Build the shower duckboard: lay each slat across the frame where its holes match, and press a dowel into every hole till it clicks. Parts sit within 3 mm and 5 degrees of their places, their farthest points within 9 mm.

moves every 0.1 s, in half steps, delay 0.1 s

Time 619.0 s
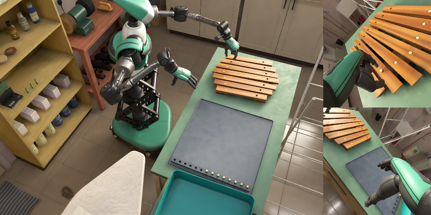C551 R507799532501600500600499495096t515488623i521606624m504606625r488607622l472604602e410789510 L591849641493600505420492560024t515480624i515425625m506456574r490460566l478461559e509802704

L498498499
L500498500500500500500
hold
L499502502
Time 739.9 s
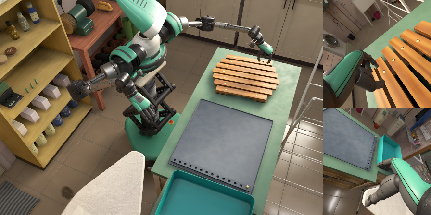C551 R455798482501600500580499440096t515488623i521606624m504606625r488607622l472604602e363789517 L643845619499600499410500544025t515481625i515426625m506456574r490460566l479461559e553808678

L498500492502500499500 B518475471
B523466462
B528458454
B532452446
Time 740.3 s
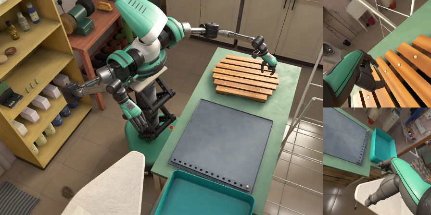C551 R441799465500600500573499431096t515488623i521606624m504606625r488607622l472604602e352789511 L642846582500600500415500553025t515481625i515426625m506456574r490460566l479461559e559808650

B534448441
B535444437
B537442435
B538441434
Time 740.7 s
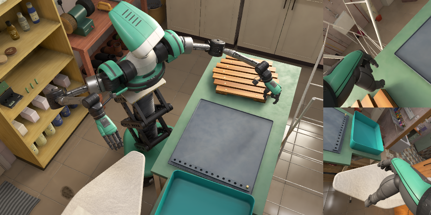C551 R411799441500600500559500419096t515488623i521606624m504606625r488607622l472604602e332789502 L630846519500600500426500568025t515481625i515426625m506456574r490460566l479461559e560808602

B537443435
B535445438
B533449442
B530454448
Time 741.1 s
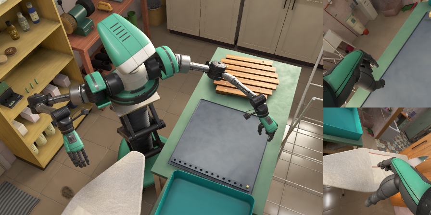C551 R377799422501600500544500410096t515488623i521606624m504606625r488607622l472604602e311789497 L606846459500600501440499580025t515481625i515426625m506456574r490460566l479461559e553808554

B526461455
B522468464
B517476473
B511485483
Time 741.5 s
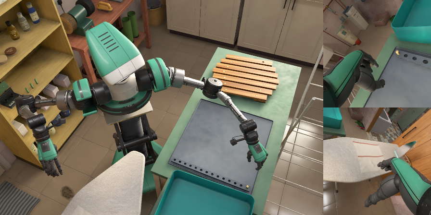C551 R354799414501600500533500406096t515488623i521606624m504606625r488607622l472604602e297789496 L586845425500600501449499586025t515481625i515426625m506456574r490460566l479461559e545808525

B504494492
hold
hold
hold
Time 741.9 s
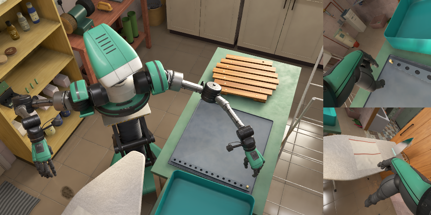C551 R352799415500600499532499405096t515488623i521606624m504606625r488607622l472604602e296789496 L585845423500600500451500587025t515481625i515426625m506456574r490460566l479461559e544808522

hold
hold
L496500489500504500500t500494500i500505500
L492500478500510500500
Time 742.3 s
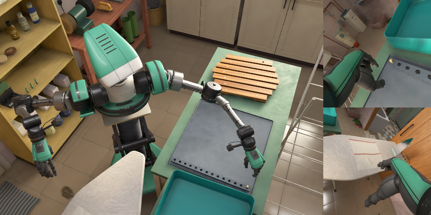C551 R352799414501600500532500405096t515488623i521606624m504606625r488607622l472604602e296789496 L584846421500600500451500587023t515480625i515427625m506456574r490460566l479461559e543808521

L486502463500516500500i500505500
L483506454500518500500t500495500i500505500
L481510449500520500500t500495500i500505500
L483514454498518499500t500496499i500504499
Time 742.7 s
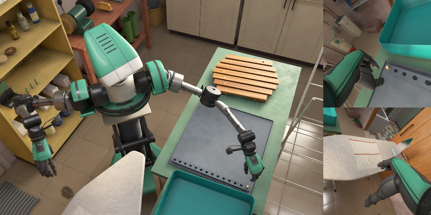C551 R352799414500600500532499405096t515488623i521606624m504606625r488607622l472604602e296789496 L581847413499600501463499593013t515473625i515433626m507456574r490460566l479461559e541809512

L488518470498512499500t500498500i500502500
L496518489t500497499i500504499
L500512500t500493498i501507498m500500498r500499498l500500498
L502506501500500500500t499500500i499500500m500500501r499500500l500500501
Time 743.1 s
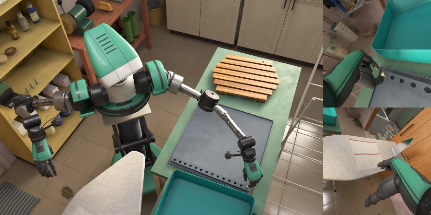C551 R352799414500600500532499405096t515488623i521606624m504606625r488607622l472604602e296789496 L579850409500600500468500595005t515468624i516439624m507456573r490460565l479461559e539810508

L500500500i499497501m500500501r500500501l500500501
Ll500500501
L501500498
L505512497t500501500
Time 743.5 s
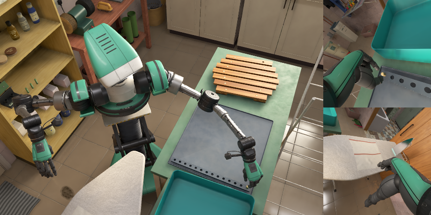C551 R352799414500600500532499405096t515488623i521606624m504606625r488607622l472604602e296789496 L580851409500600500468500595009t515470624i515436625m507456574r490460566l479461560e539810508

L508522493
L505530494
L504530495
L503526500
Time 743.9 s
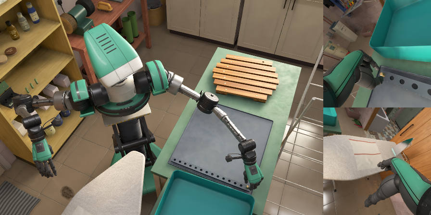C551 R352799414500600500532499405096t515488623i521606624m504606625r488607622l472604602e296789496 L581856407500600500468500595009t515471624i515436625m507456574r490460566l479461560e537812506

L500518500
L500510500
L500504500
hold
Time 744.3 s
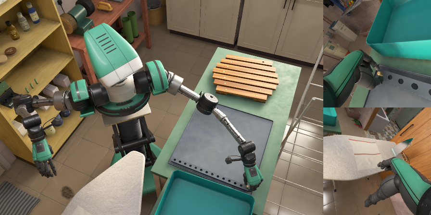C551 R352799414500600500532499405096t515488623i521606624m504606625r488607622l472604602e296789496 L581859407500600500468500595009t515471624i515436625m507456574r490460566l479461560e537812505

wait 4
L502500501
hold
hold
hold
Lt500495500i500505500
hold
Li501505500
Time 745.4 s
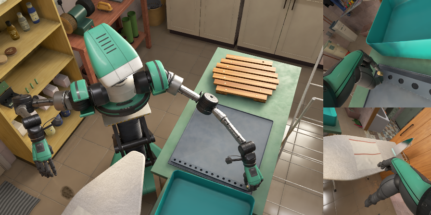C551 R352799414500600500532499405096t515488623i521606624m504606625r488607622l472604602e296789496 L581859407500600500468500595004t515467624i515439626m507456574r490460566l479461560e537812505

Lt500496500i500504500
Lt501498499i501503499m500500499r500500499l500500499
Lm500500498r500500498l500500498
L500492500t500497499i500504499m500500497r500500497
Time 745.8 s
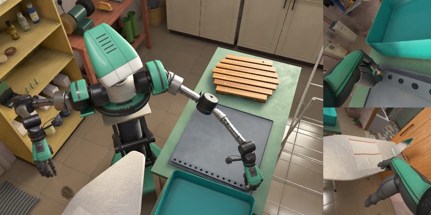C551 R352799414500600500532499405096t515488623i521606624m504606625r488607622l472604602e296789496 L581859407500600500468500595002t515466624i516442625m507456573r490460565l479461559e537812505

L500480500i500503500l500499498
L500462500m500500498
L499448502
L499444502
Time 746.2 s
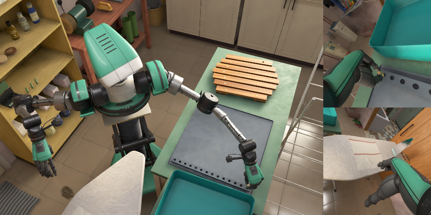C551 R352799414500600500532500405096t515488623i521606624m504606625r488607622l472604602e296789496 L581852407500600500468500595001t515465624i516442626m507456571r490460563l478460557e538810506

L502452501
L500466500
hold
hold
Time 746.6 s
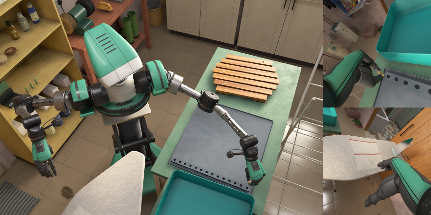C551 R352799414500600500532499405096t515488623i521606624m504606625r488607622l472604602e296789496 L581845408500600500468500595001t515465624i516442626m507456571r490460563l478460557e538808506

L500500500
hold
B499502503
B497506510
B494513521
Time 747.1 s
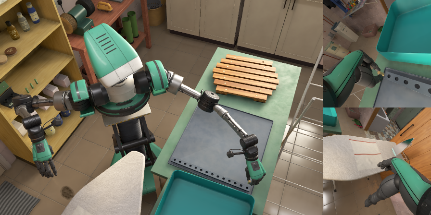C551 R353799414501600500533500406096t515488623i521606624m504606625r488607622l472604602e297789496 L583845410500600500467500594001t515465624i516442626m507456571r490460563l478460557e539808508

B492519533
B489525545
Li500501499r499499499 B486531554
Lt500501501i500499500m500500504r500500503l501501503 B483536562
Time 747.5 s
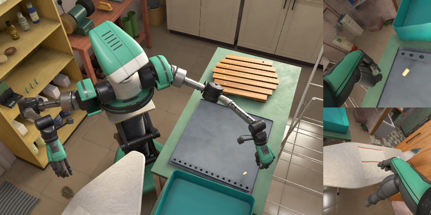C551 R376799414501600500544500410096t515488623i521606624m504606625r488607622l472604602e310789488 L604845438500600500456500590000t515463623i516445625m507456571r490460563l478460557e549808530

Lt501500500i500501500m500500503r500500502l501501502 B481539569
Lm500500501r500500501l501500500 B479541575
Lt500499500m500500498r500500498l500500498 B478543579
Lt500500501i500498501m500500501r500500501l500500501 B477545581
